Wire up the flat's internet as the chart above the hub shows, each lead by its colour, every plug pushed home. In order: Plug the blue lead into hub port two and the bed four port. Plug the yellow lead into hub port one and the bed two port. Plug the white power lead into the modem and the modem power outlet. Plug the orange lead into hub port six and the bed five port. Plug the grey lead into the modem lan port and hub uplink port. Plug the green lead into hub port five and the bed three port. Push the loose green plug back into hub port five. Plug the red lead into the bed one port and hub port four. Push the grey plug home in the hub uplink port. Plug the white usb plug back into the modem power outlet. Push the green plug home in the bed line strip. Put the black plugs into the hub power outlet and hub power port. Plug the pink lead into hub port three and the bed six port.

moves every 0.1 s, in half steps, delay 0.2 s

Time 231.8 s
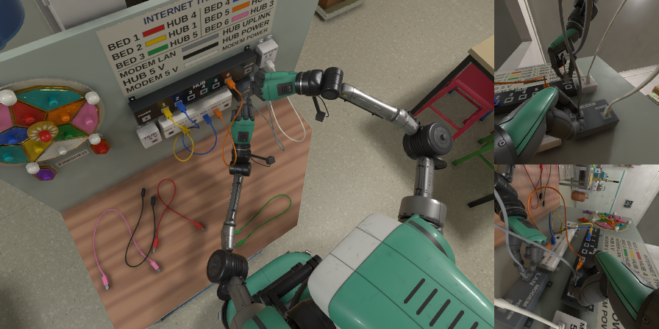C566 R523689398453551572416498446003t515534624i516558625m507545562r489543556l478541551e641687354 L519723403500497600500600503000t516463623i516442625m507455563r490457556l478458551e506742274

L488504514e498484512
L490504512e498484512
L486506516e500482514
L487506518e502482514
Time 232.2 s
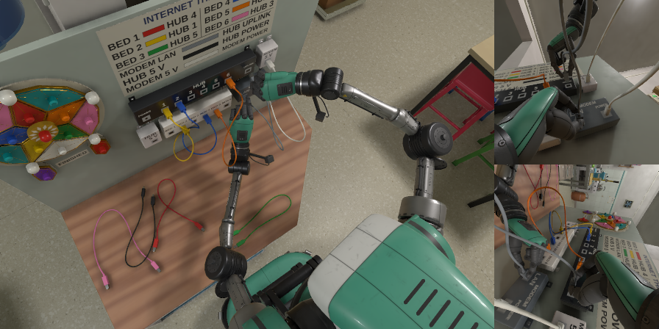C566 R523689397453551572416499446003t515534624i516558625m507545562r489543556l478541551e641687354 L518724403500496600500600504000t516462623i516442625m507455563r490457556l478458551e505740276

Le502486512
L486504516
hold
hold
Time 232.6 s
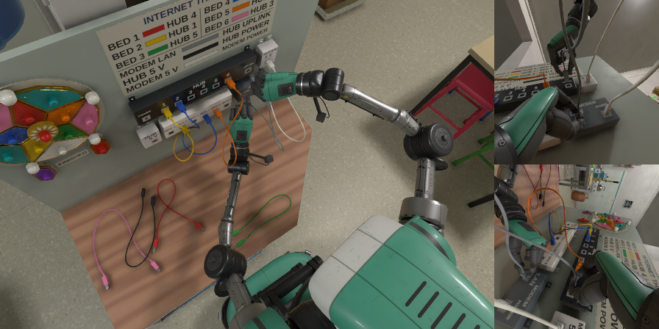C566 R523689397453551572416499446003t515534624i516558625m507545562r489543556l478541551e641687354 L518724404500496600500600504000t517462623i516442625m507455563r490457556l478458551e505739276

hold
hold
L491504509
L496506503t503470485i506533482
L496506503t501489496i502512496
